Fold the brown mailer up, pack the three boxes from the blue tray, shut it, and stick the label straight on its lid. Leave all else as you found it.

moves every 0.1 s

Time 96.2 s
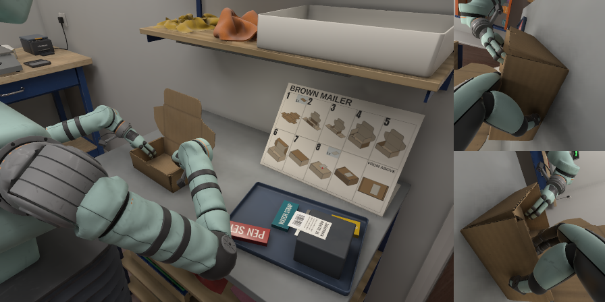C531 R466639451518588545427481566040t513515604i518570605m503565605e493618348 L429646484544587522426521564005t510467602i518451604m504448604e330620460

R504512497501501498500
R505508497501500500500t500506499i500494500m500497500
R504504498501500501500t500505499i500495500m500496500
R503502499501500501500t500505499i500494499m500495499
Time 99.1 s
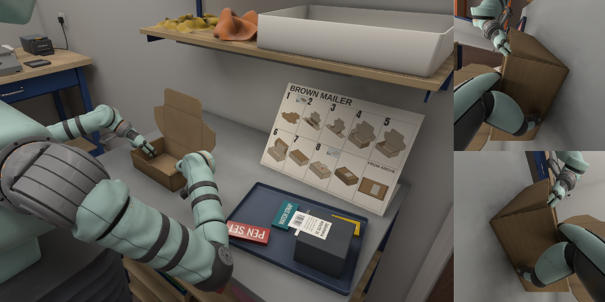C531 R469646449518587546428480566007t511531602i518551603m503552605e491621344 L429646485545587523427521565007t511468602i518449605m504447604e329620461

Rt499498500i500502500m500502500 Lt499502500i500498500m500498500
Rt500498500i500503500m500503500 Lt500502500i500498500m500497500
Rt500496500i500504500m500504500 Lt500507500i500494500m500494500
Lt501509501i500494500
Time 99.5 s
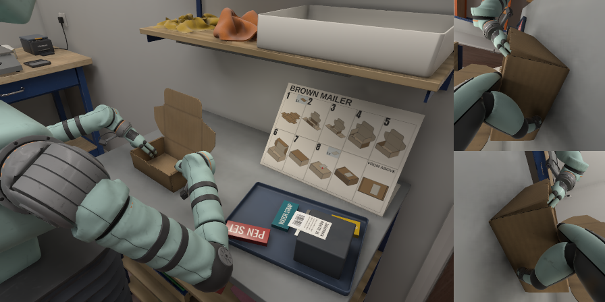C531 R469646449518587547428479566013t510529602i518553603m503555605e491621344 L429646485545586523427521565012t510471602i518447605m504444604e329620461

Rt500495501i500502501m500503500 Lt502509502i500494501m500497501
Rt501494501i500502501m500503500 Lm500499501
Rt502494501i500503501 Lt501504501
Rt502495501i500503501 Lt501502500m500499500
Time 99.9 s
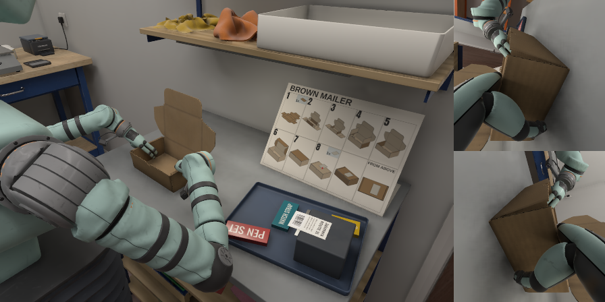C531 R469646449518587547428479566023t512522603i518557604m503559605e491621344 L429646485545586523427521565026t512480604i518441606m504441605e329620461

R500498499t501495501i500504501m500503501 L500498499t501502500i500499500m500498500
R498486498t501493501i500506501m500505501 L498485497t501505500i500495500m500495500
R497471496 L497470495
R495461494m500503500 L495462494
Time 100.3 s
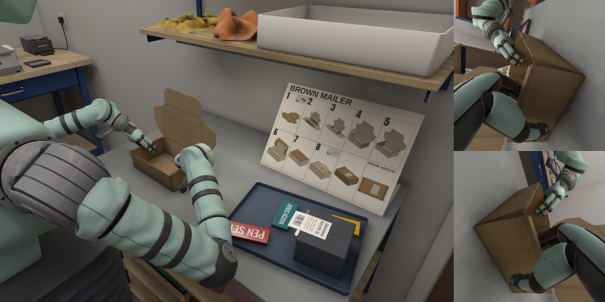C531 R468640449518586547427479566033t513516604i518562605m503563606e493619344 L428639484545586523427521565033t513483604i518437606m504437605e327617463

R495459493 L495458493499501500500e496484513
R502466490 L497457491497505499500t500506500i500495500m500495500
R509476487 L499459490494510499500t500503500i500498500m500498500
R513485483e510490485 L502460496492513499500t500507500i500493500m500493500
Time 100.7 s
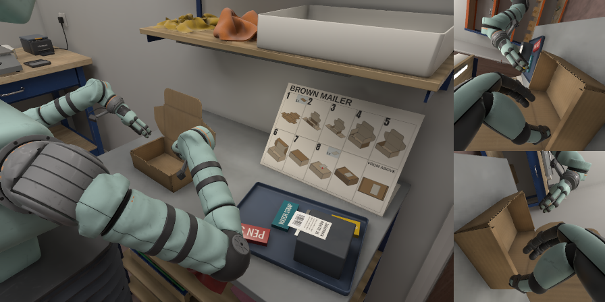C531 R470624444518586547427479566036t513515605i518563606m503564605e499613343 L427619480547587514434525570042t513488604i518433606m504433605e327609470

R516490479i500501500e508492480 L504462505491515498500t500502500i500499500m500499500
R517493477499501501500e507492476 L506470518490516498500t500507500i500494500m500493500
R517494477499503502500t500498500i500502500m500502500 L507478530490516499500t500502500i500499500m500498500
R516496478497508503500i500502500 L508483535490515498500t500507500i500493500m500493500
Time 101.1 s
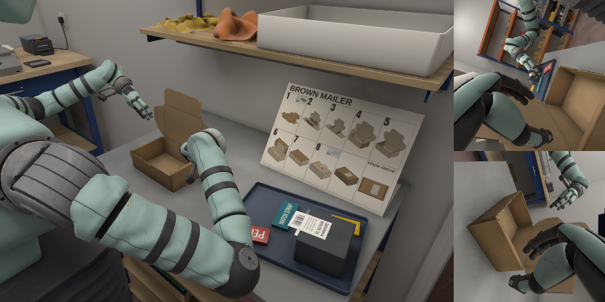C531 R477622434518587545431479569038t513514605i518565606m503565605e502609333 L430607489550586489453538580051t513493604i518429606m504428605e337599478

R517497478495513505500t500498500m500502500 L509484535491514498500t500502500i500498500m500498500
R517497478495515506500t500497500i500503500m500503500 L510485536493512499500t500507500i500493500m500493500
R518498478495515506500m500502500 L510486533496508499500t500511500i500489500m500490500e552473506
R518499478495515506500t500495500i500504500m500504500 L506491519499504500500t500513500m500487500
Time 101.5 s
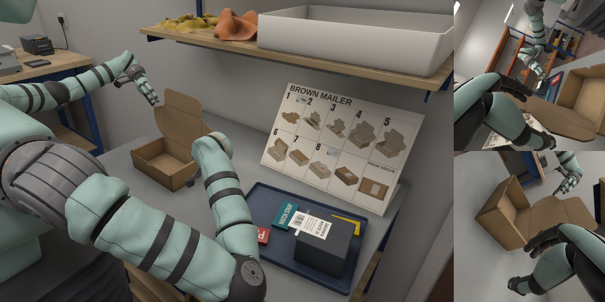C531 R485621425519591536447479582043t513512605i518567606m503567605e503605322 L434601503550582473467547582065t513499605i518421606m504422606e358587483

R517499479495515506500t500498500i500502500m500502500 L502498504500501501500i499493499
R517498479495515506500t500495500i500504500m500505500e499493482 Li500496499
R517498479495515506500t500498500i500502500m500502500 L498499499
R518499479495515506500t500495500i500505500m500505500 Lt500501500i500497499
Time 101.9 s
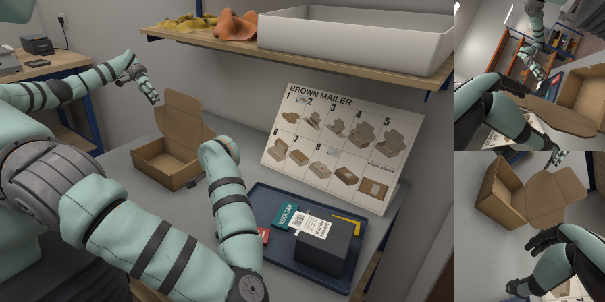C531 R494621414516596523473482594051t513508605i518571606m503571605e503600313 L434601504549583472467547582081t513508604i518413605m504413606e361585483

R519499479495515506500t500498500i500503500m500502500
R519498479495515506500t500495500i500505500m500505500
R518498479495515506500t500497500i500502500m500502500
R518499479495515506500t500495500i500504500m500504500e499488486
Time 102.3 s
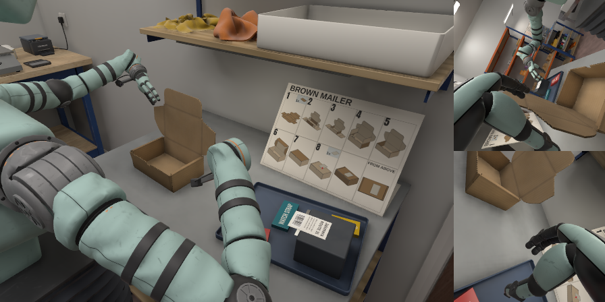C531 R502621405511599513497488599059t512503605i518575606m503575605e503594305 L434601504549583472467547582081t513509604i518413605m504413605e361585483

R518499479495515506500e498489487
R518499479495515505500e498488487
R518500479495515505500
R517505479495514506500
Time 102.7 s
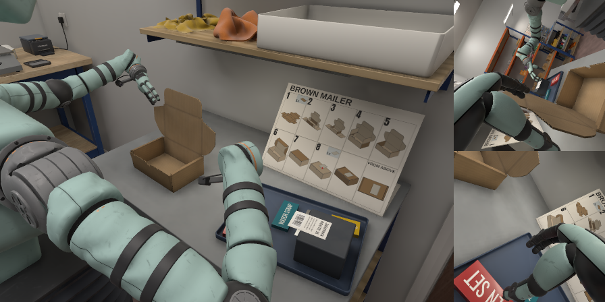C531 R510622395504600504520496598064t512501605i518578606m503577605e502588298 L434601504549583472467547582081t513509604i518413605m504413605e361585483

R516510481495513505500
R510517488497508503500
R505523494
R501526497
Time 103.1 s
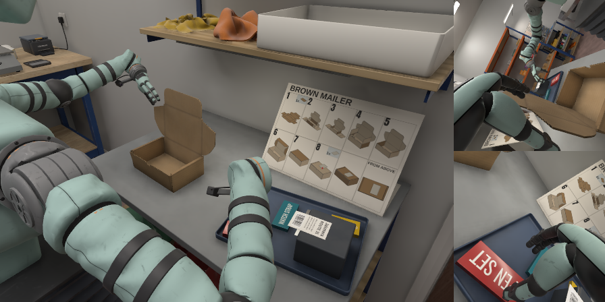C531 R514631391499600500530500595065t512500605i518578606m503577605e499589295 L434601504549583472467547582081t513509604i518413605m504413605e361585483

R500525498
R499515499e495515503
hold
hold
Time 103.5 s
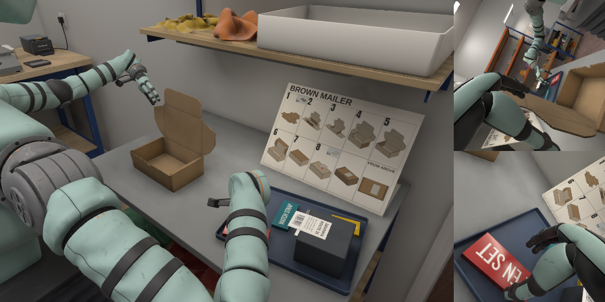C531 R514637391500600500530500596065t512500605i518578606m503577605e497595295 L434601504549583472467547582081t513509604i518413605m504413605e361585484

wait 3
R499498499
R499498498 L498498498
hold
L498499499
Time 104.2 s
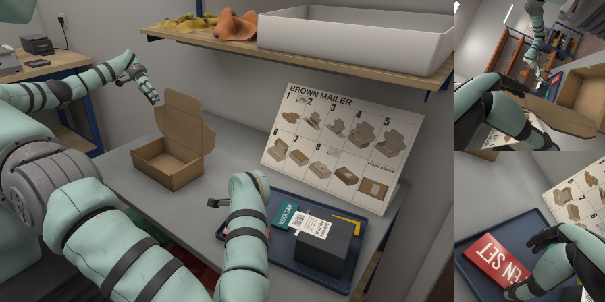C531 R514637390500600500530500596065t512500605i518578606m503577605e497594295 L434601504549583472467547582081t513509604i518413605m504413605e360585484

R499498499
hold
R499503499m500501500
R500514499
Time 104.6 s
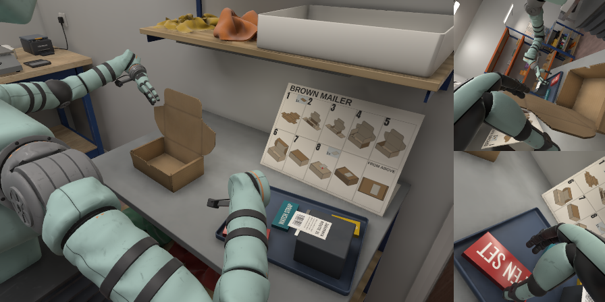C531 R514637390500600500530500596065t512500605i518578606m503577605e497595295 L434601504549583472467547582081t513509604i518413605m504413605e360586483

R501520499
R500517499
R500512499
R499507500
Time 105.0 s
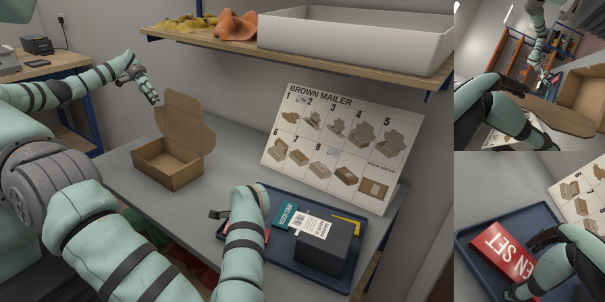C531 R515645390499600500529500596065t512500605i518578606m503578605e494600295 L434601504549583472467547582081t513509604i518413605m504413605e360586483

R499503500
hold
R499499499
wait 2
Rt500504500i499496500m500495500
